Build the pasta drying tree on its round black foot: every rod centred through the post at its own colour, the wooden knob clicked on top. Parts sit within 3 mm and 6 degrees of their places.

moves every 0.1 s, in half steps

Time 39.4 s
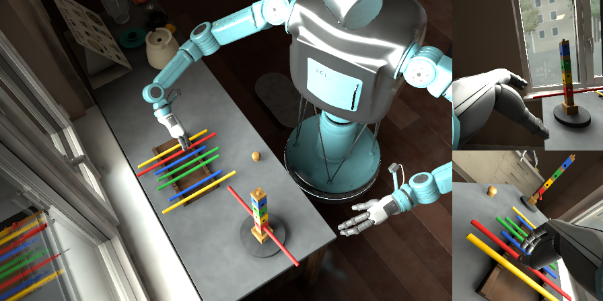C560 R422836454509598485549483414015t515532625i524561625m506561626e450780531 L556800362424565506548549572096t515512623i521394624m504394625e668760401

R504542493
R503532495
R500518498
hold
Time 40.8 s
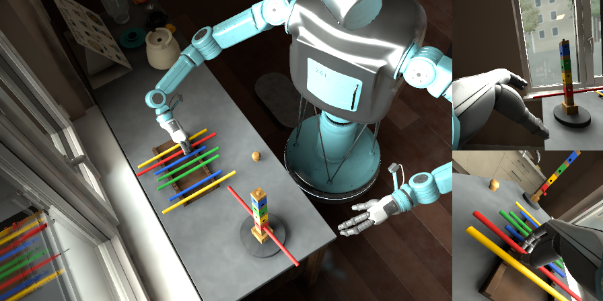C560 R423841453509598485549483414008t515536624i524558626m507558625e451783529 L556800362424565506548549572096t515512623i521394624m504394625e668760401

Ri499493498m499493497
hold
hold
R498472502
R492446509
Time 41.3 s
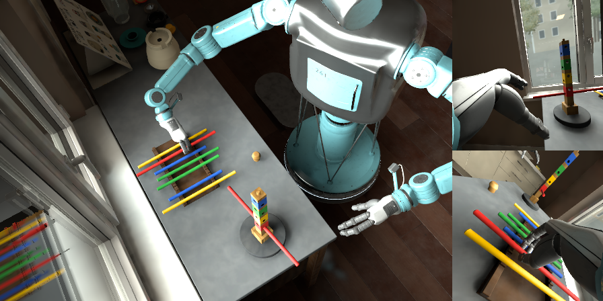C560 R422837453509598485549483414007t515536624i524558626m506558625e451782529 L556800362424565506548549572096t515512623i521394624m504394625e668760401

R471434531496500499500
R457438550493498496500
R480440549489496494500
R522444531486496491500
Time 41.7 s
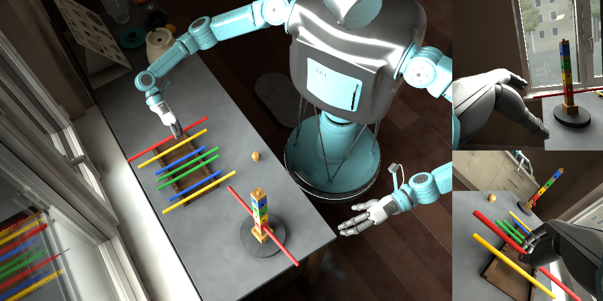C560 R418824462512597479549476416007t515536624i524557626m506558625e449776535 L556800362424565506548549572096t515512623i521394624m504394625e668760401

R570456498486496491500e507484563
R600466470488498491500
R615472456489498492500
R618472453488498491500
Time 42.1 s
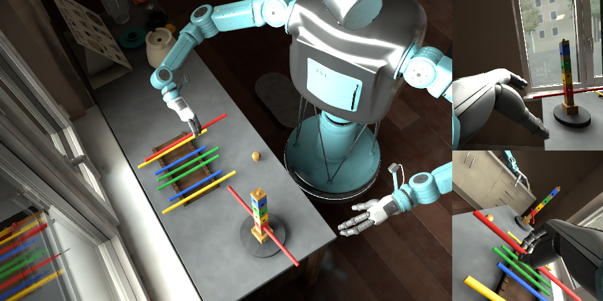C560 R439817455518594471549466420007t515536624i524557626m506558625e451774547 L556800362424565506548549572096t515512623i521394624m504394625e668760401

R620472453488496491500
R620474453488496491500
R618478453487498493500e506510501
R620482451485498493500e504514491
